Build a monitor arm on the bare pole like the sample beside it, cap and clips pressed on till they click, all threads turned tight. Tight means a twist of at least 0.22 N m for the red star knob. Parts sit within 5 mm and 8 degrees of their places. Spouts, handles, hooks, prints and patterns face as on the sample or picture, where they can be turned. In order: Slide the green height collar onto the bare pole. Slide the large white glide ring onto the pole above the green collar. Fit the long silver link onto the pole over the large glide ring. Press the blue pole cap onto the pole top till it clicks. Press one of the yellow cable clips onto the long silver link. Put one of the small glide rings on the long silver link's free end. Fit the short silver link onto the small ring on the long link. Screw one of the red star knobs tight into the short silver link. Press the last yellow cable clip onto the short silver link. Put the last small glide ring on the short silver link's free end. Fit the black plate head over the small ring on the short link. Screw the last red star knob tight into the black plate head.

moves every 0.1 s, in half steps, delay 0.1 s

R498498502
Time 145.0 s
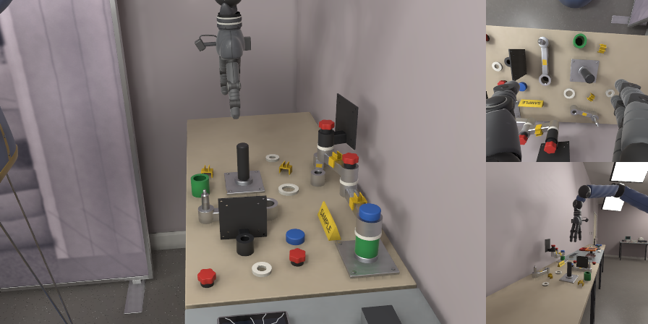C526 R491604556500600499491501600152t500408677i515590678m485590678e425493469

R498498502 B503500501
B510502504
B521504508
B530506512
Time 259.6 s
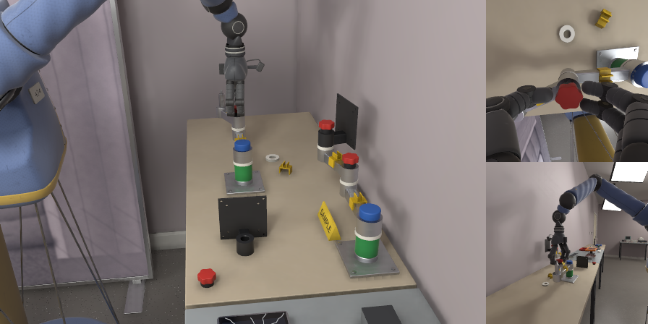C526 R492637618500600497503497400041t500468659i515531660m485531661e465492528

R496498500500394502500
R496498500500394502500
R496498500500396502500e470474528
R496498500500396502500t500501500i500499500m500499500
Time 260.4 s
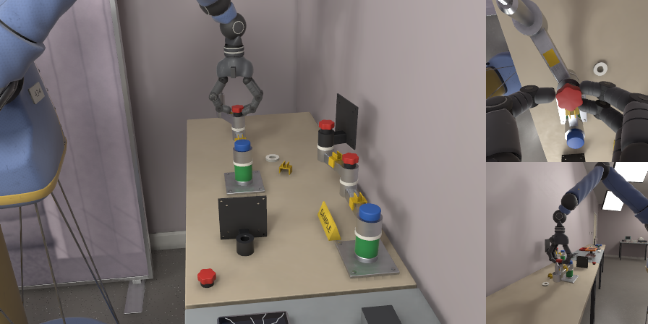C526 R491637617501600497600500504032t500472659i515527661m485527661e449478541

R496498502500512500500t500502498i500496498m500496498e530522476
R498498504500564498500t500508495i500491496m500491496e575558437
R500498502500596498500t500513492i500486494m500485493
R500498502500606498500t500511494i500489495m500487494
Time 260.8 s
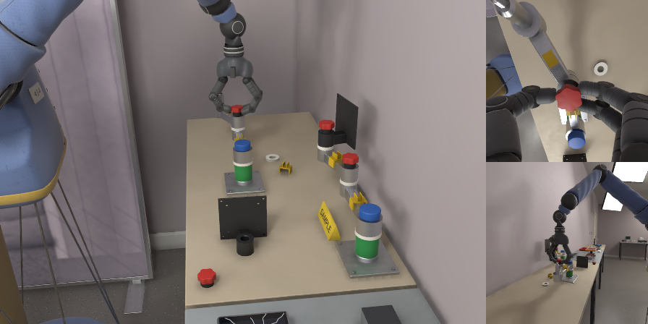C526 R492637618500600497596499471028t500474657i515524659m485525660e459485533

R496498504500608498500t500510496i500490497m500488496
R496496504500608496500t500509497i500492498m500490497
R498496502500606496500t500508497i500493498
R498498502500606498500t500506497i500494498m500491497
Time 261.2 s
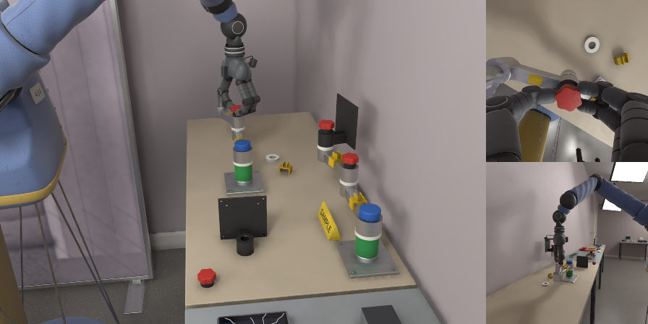C526 R492637618500600498548498412028t500474658i515524660m485525660e466493527

R498498502500606498500t500504498i500495498m500493497e532540484
R498498502500606498500t500503499i500496499m500494498
R498498504500606498500t500503499i500498499m500495498
R500498502500606498500t500502499e526540488
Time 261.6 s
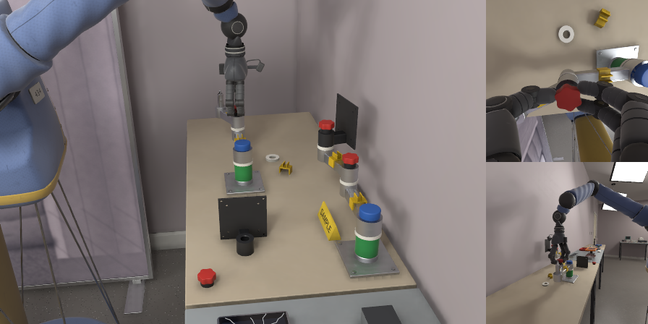C526 R492637618500600498473498404029t500474658i515524660m485525661e473501522

R500498502500606498500m500495498
R498498502498606498500
R498498502498604498500t500503499e522538492
R498498502500598498500
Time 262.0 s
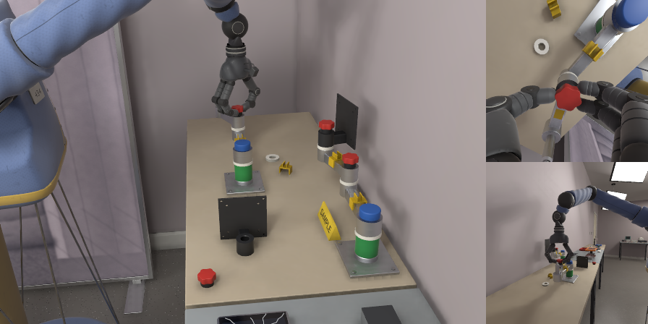C526 R492637617500600497419498442029t500473658i515524660m485525661e477507519

R498498502500594498500i500497499e510518496
R498498502500592498500t500504499m500494497
R496498502498594498500e512522498
R496498502500598498500i500496499m500494497
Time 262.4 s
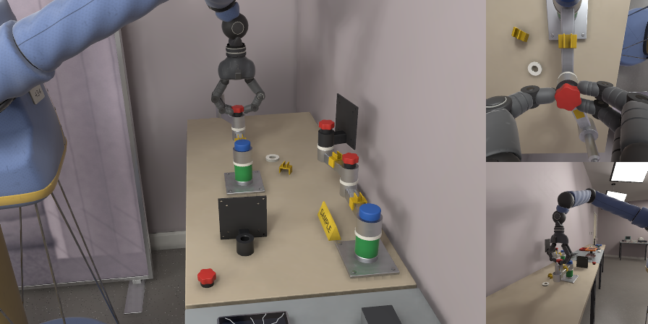C526 R492637617500600498401500515029t500473658i515524660m485525660e480512517

R496498502500600498500
R496498502500600498500t500505499e516534494
R498498502498600498500
R496498502500602498500
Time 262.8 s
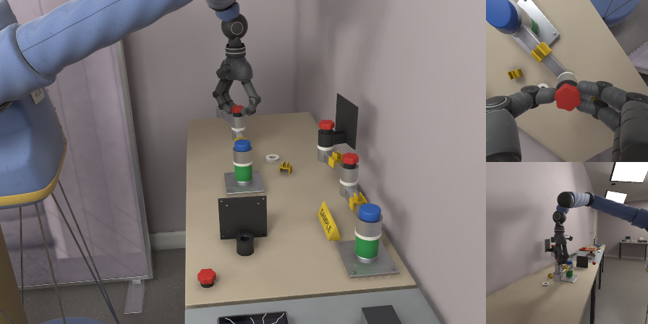C526 R492637617500600497436502577029t500473658i515524660m485525660e483518515

R496498502500602498500t500504499i500497499m500495498e516534492
R496500500500600498500t500504499i500498499
R496500502500600498500t500503499e512528496
R496500502500600498500
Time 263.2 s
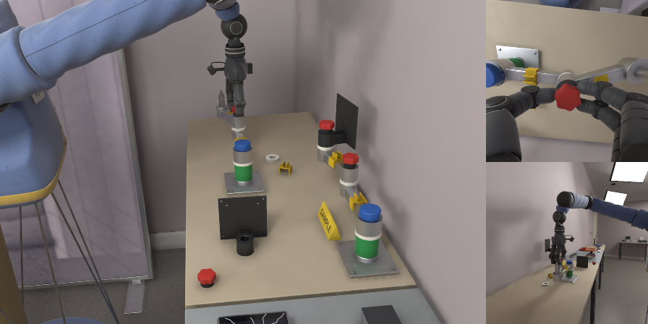C526 R492637617500600497505503600029t500473658i515524660m485525660e486525514

R496498502500600498500
R496498502500602498500e510528498
R496498502500600498500
R496498502500596498500e498496502
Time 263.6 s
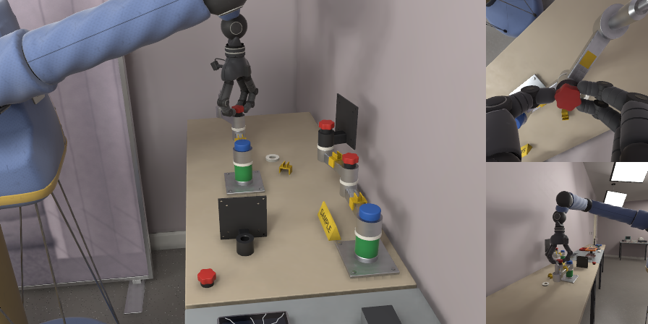C526 R492637617500600497570502571029t500473658i515524660m485525660e488530514

R496500502500592498500e496488502
R496498502500566498500
R496498500500530498500
hold
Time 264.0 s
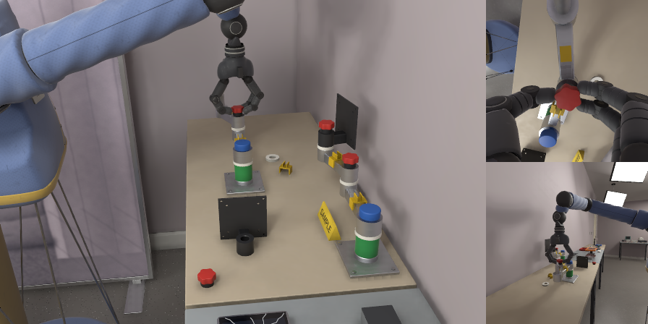C526 R491637617500600497595501531029t500473658i515524660m485525660e487528514

hold
Rm500496498e498496500
Rt500501500i500499500m500498500
Rt500499500i500501500m500501500
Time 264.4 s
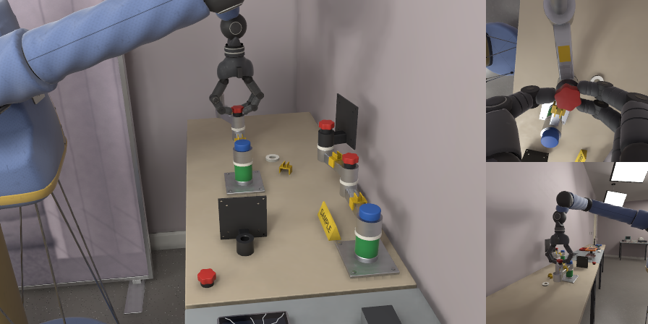C526 R491637617500600497595501531029t500473658i515524660m485525660e487527514

R498498500500494500500t500498500i500502500m500502500e498492502
R498500500500462500500t500497500i500503500m500503500e490474504
R498498500500428502500t500496500i500504500m500504500
R498498500500408502500t500496500i500505500m500504500e488474504
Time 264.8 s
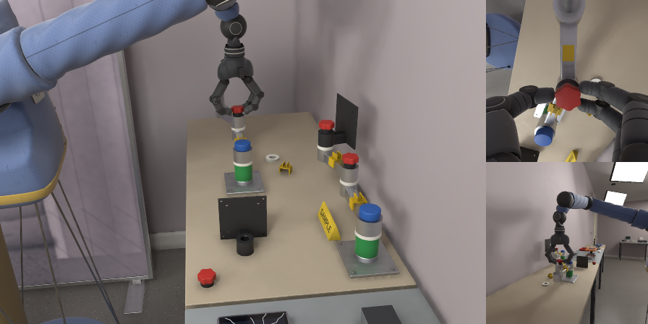C526 R491637617500600497584502555036t500470658i515528660m485528661e485523515

R498496502500402502500
R500498502500400502500t500499500e488472506
R500498500500400502500
R500498500500400502500
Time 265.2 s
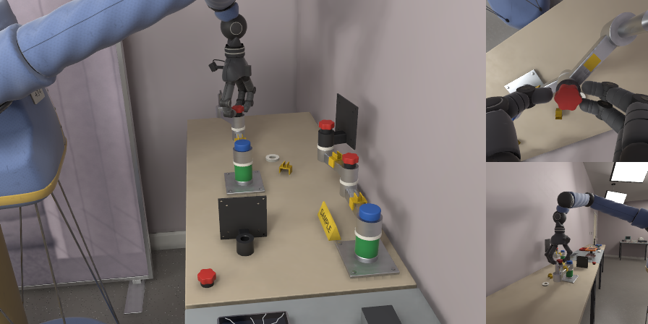C526 R492638617500600497527503596041t500467658i515531660m485531661e482517516

R500496502500400502500e486472508
R498496502500400502500
R498498502500404502500
R498498502500410502500e496492506
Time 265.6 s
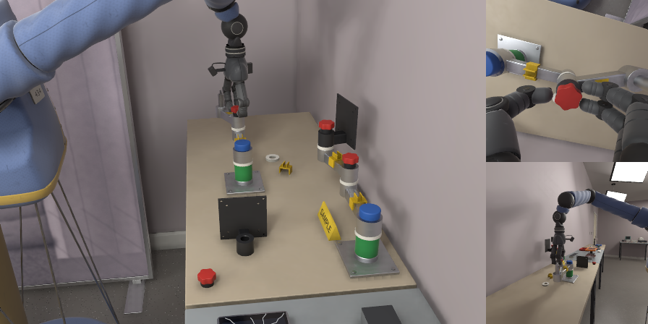C526 R492637617500600497456502590041t500467658i515531660m485531661e479511517

R500498502500410502500
R500498504500404502500
R498498504500400502500e482472518
R496496504500398502500
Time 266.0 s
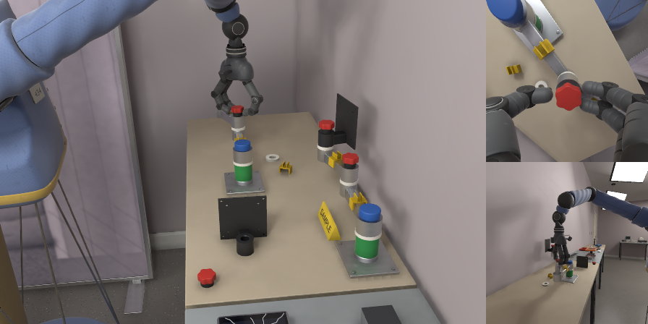C526 R492638617500600497409501542041t500467658i515531660m485531661e477506520

R496496504500396500500
R498498504500394502500e478468520
R498498502500394502500
R498496504500396502500
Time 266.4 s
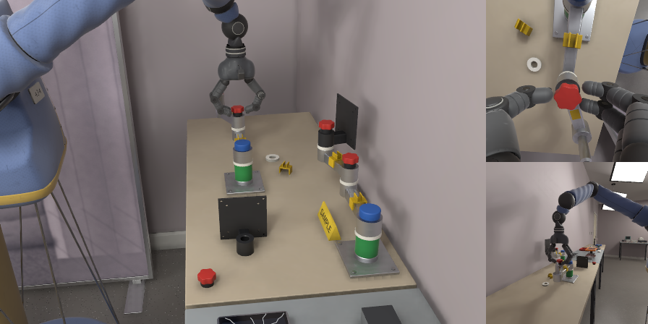C526 R492637618500600497406499467041t500467658i515531660m485531661e471499524

R496498504500396502500e474470524
R496498504500394502500
R496496502500394502500
R496496502500396502500e474470524
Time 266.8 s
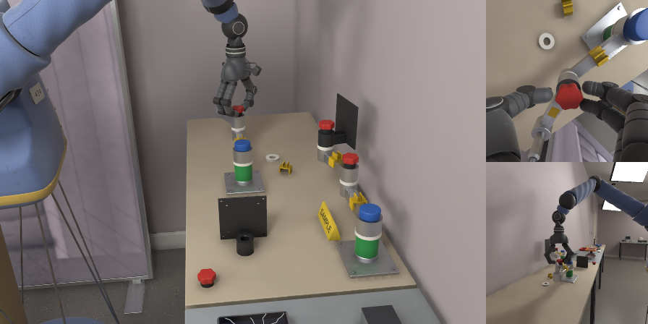C526 R492637618500600497455497411041t500467658i515531660m485531661e465492528

R496498502500396502500
R494498502500394502500e470470528
R494498502500394502500
R496498500500396502500e468472530
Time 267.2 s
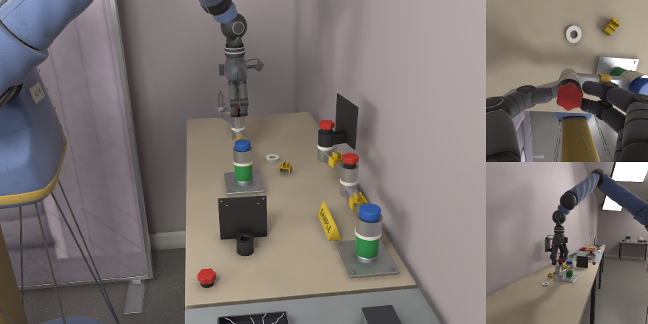C526 R492637618500600497521497402041t500467658i515531660m485531660e460486533

R496498500500396502500
R496496500500396502500
R496498500500394504500e466478531
R498498500500394504500t500506501i500495500m500494500
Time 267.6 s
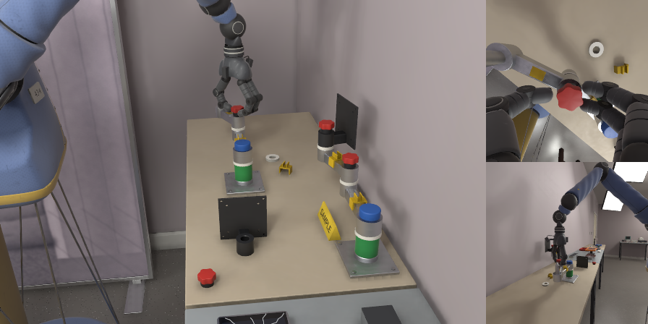C526 R491637618500600497588498452041t500467658i515531660m485531660e450479541

R498498500500392502500t500506501
R498496500500414502500t500505500i500495500
R496498500500456500500t500498499i500500499m500499499e498500506
R498498502500512500500t500504497i500495498m500494497
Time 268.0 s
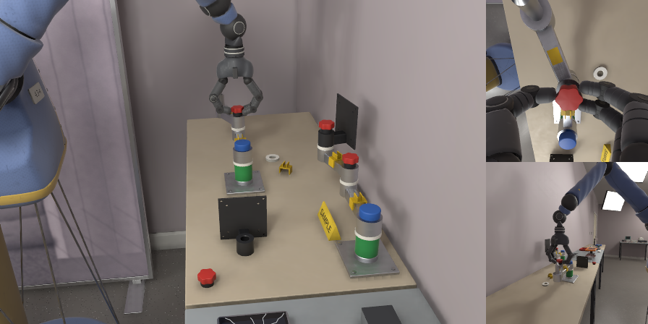C526 R491637617500600497600500509032t500472659i515527660m485527661e445476546

R498498502500564498500t500511494i500489495m500489495
R498498504500596498500t500516492i500486494m500485493
R496496504500604498500t500513494i500490496m500488495
R498496504500606498500t500512495
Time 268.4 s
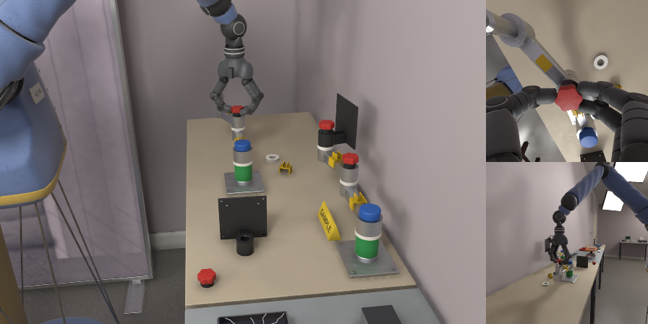C526 R492638618500600497588499453027t500475657i515524659m485525659e452480539

R498496504500606496500t500510496i500491497m500489496e538530473
R498498504500606496500t500508497i500492498m500490497
R498496504500606498500t500507497i500493498m500491497
R498498502500604498500t500506497i500494498m500493497e536536477
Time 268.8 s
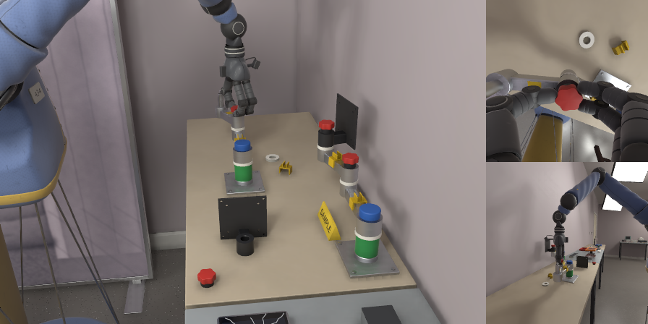C526 R492637618500600498530498405028t500475658i515525660m485525660e460487532

R498498502500604498500t500505498i500495498m500493497
R498498502500606498500t500504499i500497499m500495498
R500498502500606498500t500503499e532538480
R500498502498606498500
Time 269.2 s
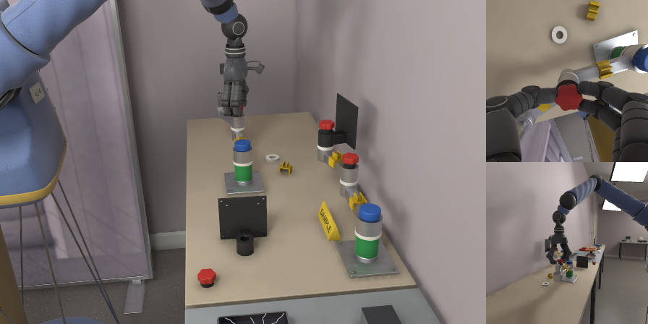C526 R492637618500600498455498411029t500474658i515525660m485525660e467493526

R498498502498606498500
R498498502500606498500e530540482
R498498502500604498500
R498498502498604498500
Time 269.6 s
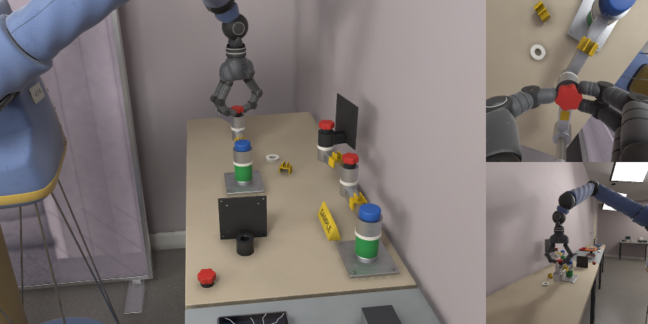C526 R492637617500600498406499467029t500474658i515525660m485525660e473501522

R498498502498604498500e524538488
R498498502500602498500
R496498502500600498500
R496498502500600498500e520536490
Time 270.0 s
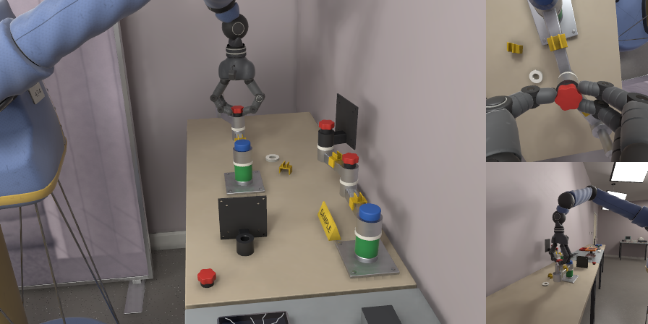C526 R492638617500600498408501540029t500474658i515525660m485525660e478509518

R496498502498602498500
R496498502498602498500e518532494
R494498502500600498500
R496498500500600498500
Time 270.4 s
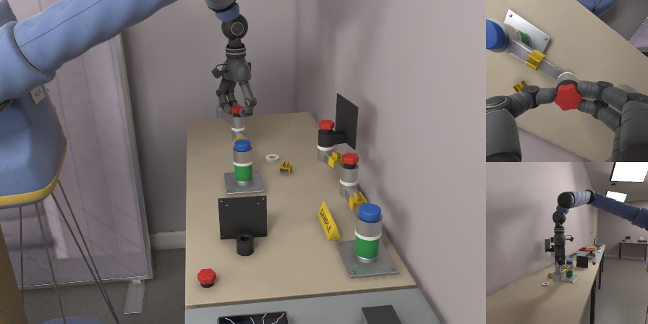C526 R492638617500600497458503591029t500473658i515525660m485525660e481515516

R496498500500600498500e516534492
R496498502500600498500
R494498502500600498500e514532494
R496498502500602498500
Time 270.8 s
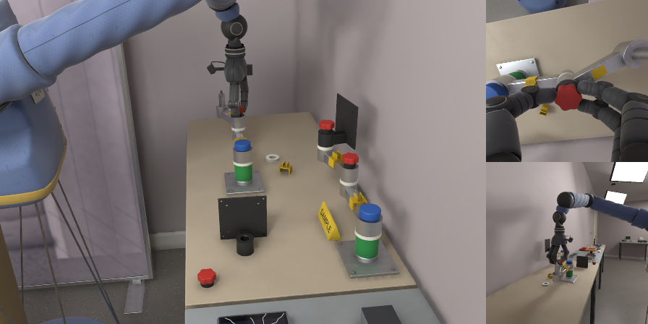C526 R492638617500600497530503595029t500473658i515525660m485525660e484521515

R496498502500602496500e512528496
R496498502500600498500
R496498502500600498500e510528498
R496498502500586498500
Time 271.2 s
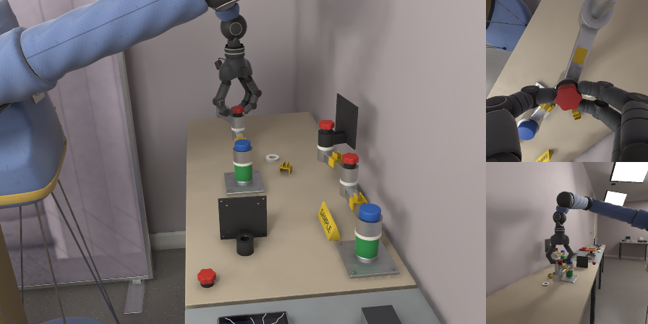C526 R491638617500600497586502551029t500473658i515525660m485525660e487527514

R496498502500548498500
hold
Rt500502499i500498499m500497499
R496498500500500500500
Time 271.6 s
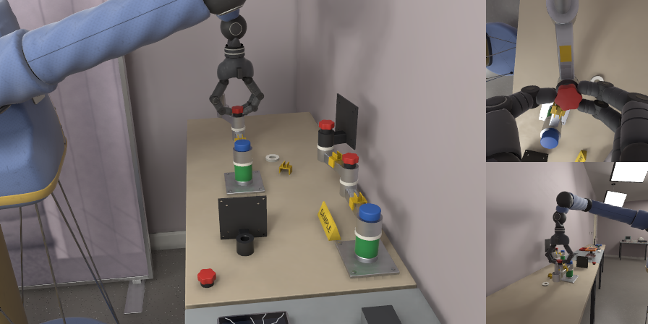C526 R491638617500600497595501531029t500473658i515525660m485525660e487529514

Rt500503499m500496499
Rt500504498i500497498m500495498
Rt500503499i500498499m500497499
Rt500501500i500499500m500499500e498494504
Rt500498500i500501500m500501500
Rt500497500i500503500m500503500
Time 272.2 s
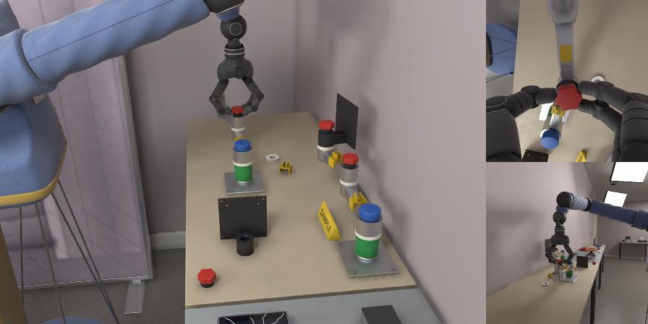C526 R491638617500600497595501531031t500473658i515525660m485526661e487527514

R498498500500484500500t500496500i500504500m500504500
R500498500500446500500t500496500i500504500m500504500
R498498502500414502500i500504500e492480504
R498498502500400502500i500502500m500502500
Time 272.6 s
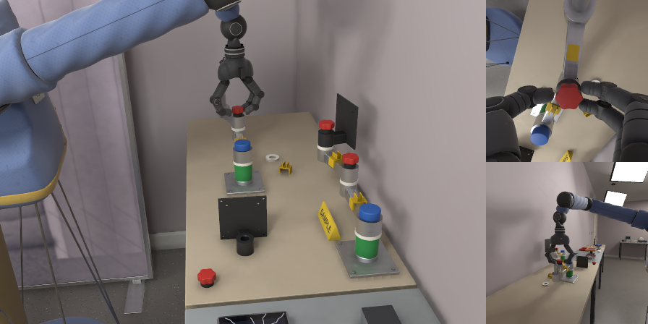C526 R491638617500600497579502561039t500468658i515530660m485530661e486525514

R498496502500398502500
R498496502500396502500e488474506
R500498500500396502500
R500498500500398502500e486470510
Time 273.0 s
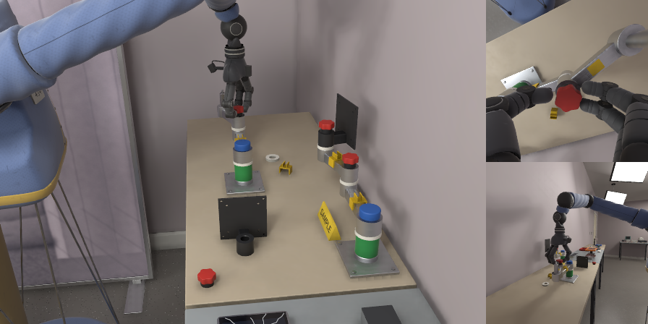C526 R492638617500600497515503599041t500468658i515531660m485531661e483519515

R500498502500398502500
R500496502500398502500
R498498502500398502500e486474512
R498498502500398502500
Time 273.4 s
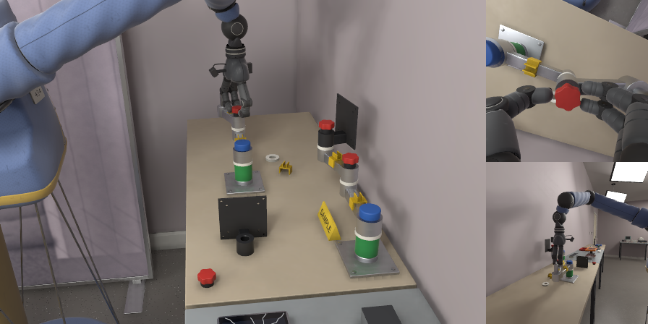C526 R492638617500600497444502583041t500468658i515531660m485531661e480512517

R498496504500398502500
R498498504500398502500e482470518
R498498504500398502500
R498496504500398500500
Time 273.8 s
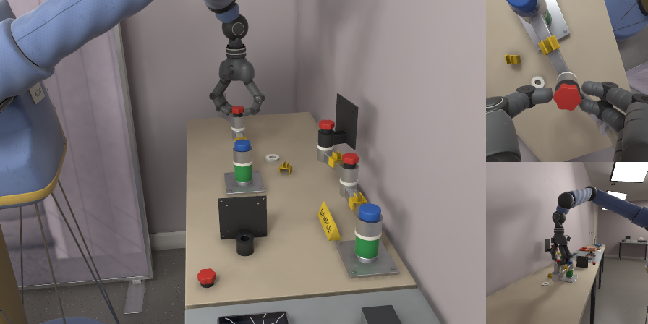C526 R492638617500600497403500523041t500468658i515531660m485531661e476505520

R498498504500398500500e480470518
R496498502500398502500
R496496502500398502500e476470520
R496498502500396502500
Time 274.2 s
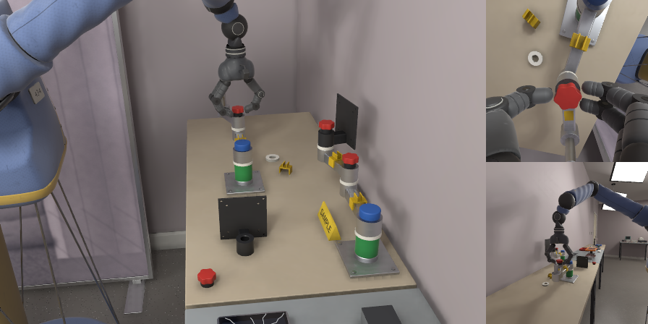C526 R492638618500600497413499451041t500468658i515531660m485531661e471498524

R496498504500394502500e474468526
R496496504500394502500
R496496502500394502500
R496498500500392502500e472472526
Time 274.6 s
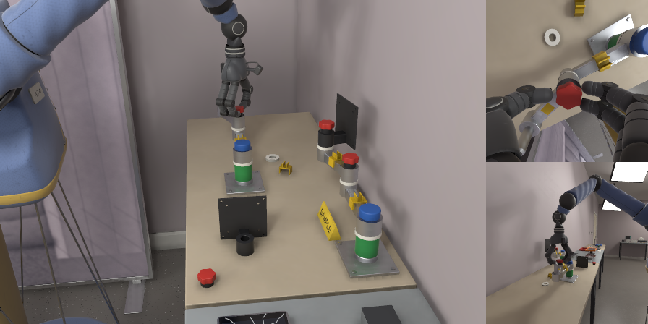C526 R492638618500600497472497404041t500468658i515531660m485531661e465491529

R496498500500392502500
R496498502500394502500
R496498502500394502500e468472532
R496496500500392502500t500506501i500495500m500494500
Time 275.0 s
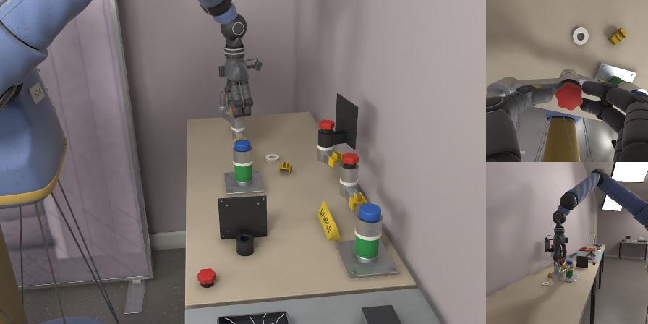C526 R492638618500600497548497412041t500468658i515531660m485531661e457484535

R494496500500392502500
R496498500500412502500i500495500
R498498502500454502500t500503500i500500499m500499500
R498498504500486500500t500499500i500499500m500499500e510510496
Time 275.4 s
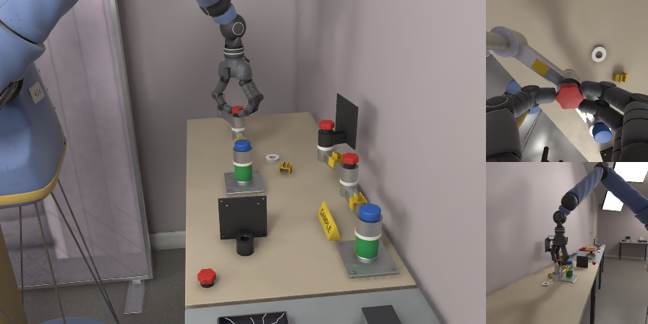C526 R491638618500600497589499454032t500473659i515528660m485526661e452480540

Rt500504497i500494498m500494497
Rt500511493i500487495m500487494
Rt500516491i500484493m500484493
Rt500514493i500487494m500487494
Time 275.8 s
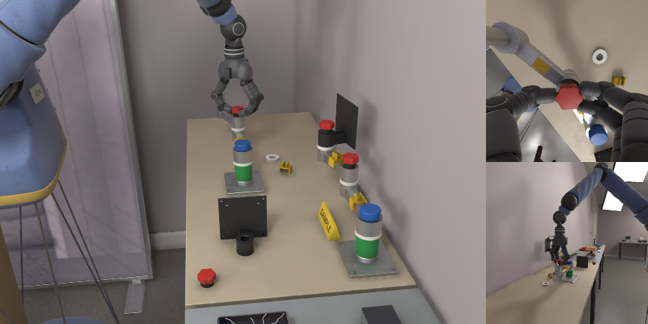C526 R491638617500600497589498455028t500474657i515526659m485524659e453481539

Rt500513494i500487495m500487495
R498494504500518500500t500511495i500489496m500489496e528522480
R498496506500556500500t500510496i500490497m500490497e571560445
R500496504500586498500t500508497i500491497m500491497e577570441
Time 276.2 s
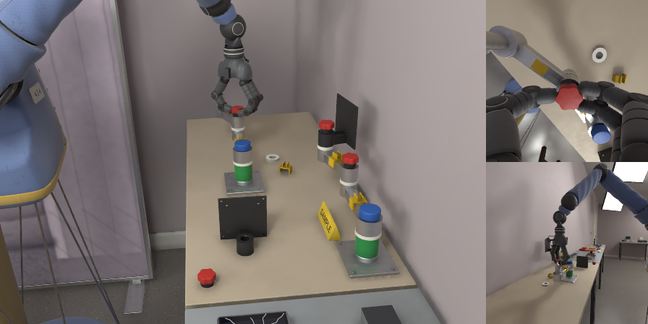C526 R491638618500600497581498441028t500475658i515526660m485524660e459485533

R502496504500600498500t500507497i500492497
R498496504500602498500t500512494i500489495m500489495
R496496504500602498500t500519489i500483492m500483492e530536482
R498496504500602496500t500520489m500482491
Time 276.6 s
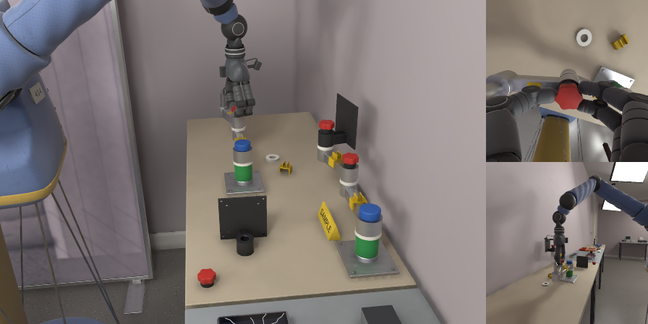C526 R492638618500600498522498402028t500475658i515525660m485524660e468495526

R500496502498600498500t500521489i500481492m500481491
R500496502500600498500t500520489
R500496502500600498500i500482492e526538484
R500496500500600498500t500519490m500482492
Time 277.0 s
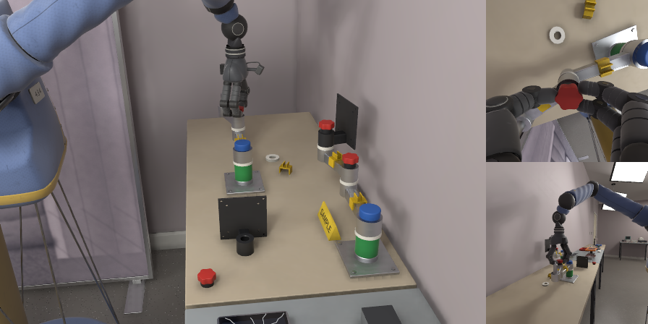C526 R492638618500600497451498413027t500475658i515525660m485523660e473502522

R498496500500600498500
R498496500500594498500e522534488
R498496500500578498500
R498496500498564498500
